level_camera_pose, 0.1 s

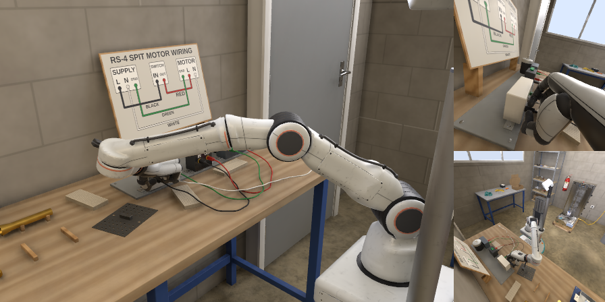R -221 519 1094, -10 86 50, 67 -31 67, 2, tips 23 50 154, 26 82 157, 9 64 89, -15 61 79, -31 59 72. Base. Camera 1407, 0 36 93, 100 1 0
R445630523490586550567469567002t500500500i500500500m500500500r500500500l500500500 B500500500

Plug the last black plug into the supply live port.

R448630521490586549567469567005t500497500i499503500m500500501r500500501l501500501
